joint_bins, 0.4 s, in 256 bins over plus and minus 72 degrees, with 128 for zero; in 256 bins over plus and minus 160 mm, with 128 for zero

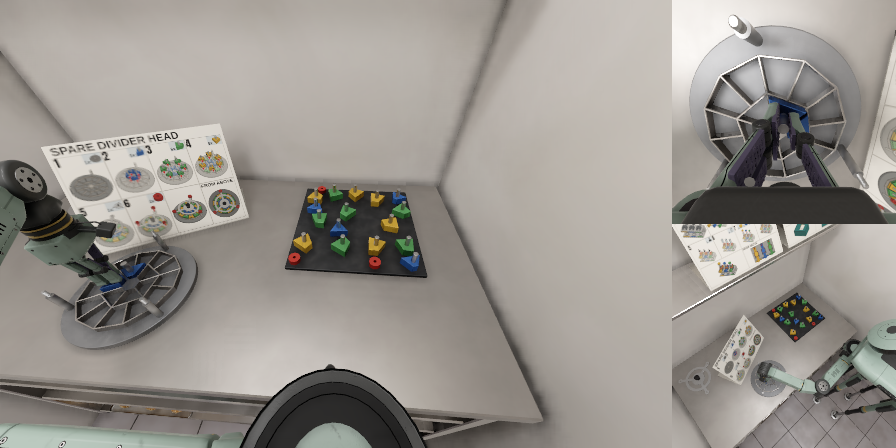R joints -94 100 85 71 82 98 97, 553 522 66, 0 0 -100, 97 26 0, 10. Torso joints 593. Base. Camera 239 -2 508, 73 -2 -68, -2 -100 0

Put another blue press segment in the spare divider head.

128 128 128 128 128 128 128 54 128 128 128 128
